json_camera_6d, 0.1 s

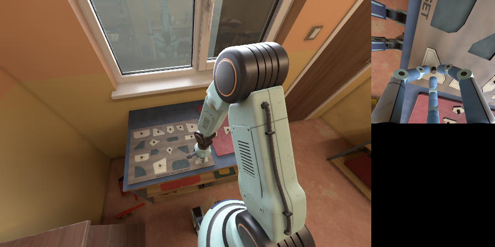R 97 205 756, 4 62 79, -5 -78 62, 20, tips 0 -17 146, 16 9 146, -16 9 147. Base. Head -13 52. Camera 754, 0 -62 -78
{"arm": {"position": [0.097, 0.205, 0.756], "rotation": [-0.998, 0.063, 0.002, -0.048, -0.784, 0.619], "gripper": 0.020, "thumb": [0.000, -0.017, 0.146], "index": [0.016, 0.009, 0.146], "middle": [-0.016, 0.009, 0.147]}, "base": [0.000, 0.000, 0.000], "head": [-0.222, 0.900]}

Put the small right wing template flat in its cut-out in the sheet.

{"arm": {"position": [0.109, 0.191, 0.746], "rotation": [-0.996, 0.090, -0.019, -0.083, -0.782, 0.617], "gripper": 0.027, "thumb": [0.000, -0.021, 0.146], "index": [0.018, 0.011, 0.146], "middle": [-0.019, 0.011, 0.147]}, "base": [0.000, 0.000, 0.000], "head": [-0.222, 0.898]}
